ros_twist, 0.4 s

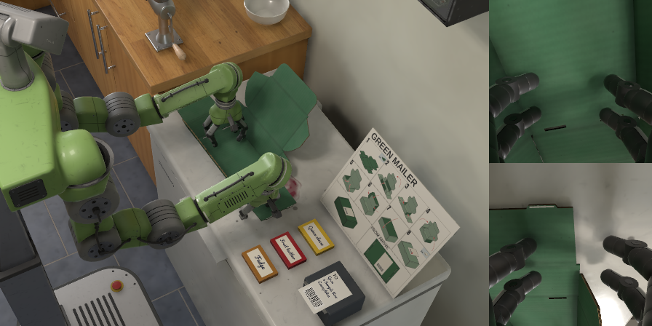R 528 -156 24, -2 29 -96, -100 -6 0, 60, tips 19 -38 147, 18 38 146, -18 38 146, -18 -38 146. L 574 105 26, 0 0 -100, -98 19 0, 59, tips 19 38 147, 18 -37 147, -18 -37 147, -18 38 147. Base. Camera -55 -1093 1623, 31 53 -79, 88 -48 2

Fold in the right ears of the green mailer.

right_twist: {linear: {x: 0.000, y: -0.001, z: 0.000}, angular: {x: 0.00, y: 0.00, z: 0.00}}
right_gripper: {position: 0.061}
right_thumb: {thumb_x: 0.000, thumb_y: 0.000, thumb_z: 0.000}
right_index: {index_x: 0.000, index_y: 0.000, index_z: 0.000}
right_middle: {middle_x: 0.000, middle_y: 0.000, middle_z: 0.000}
right_ring: {ring_x: 0.000, ring_y: 0.000, ring_z: 0.000}
left_twist: {linear: {x: -0.002, y: 0.006, z: -0.026}, angular: {x: 0.00, y: 0.01, z: 0.53}}
left_gripper: {position: 0.060}
left_thumb: {thumb_x: 0.000, thumb_y: 0.000, thumb_z: 0.000}
left_index: {index_x: 0.000, index_y: 0.000, index_z: 0.000}
left_middle: {middle_x: 0.000, middle_y: 0.000, middle_z: 0.000}
left_ring: {ring_x: 0.000, ring_y: 0.000, ring_z: 0.000}
cmd_vel: {linear: {x: 0.000, y: 0.000}, angular: {z: 0.000}}
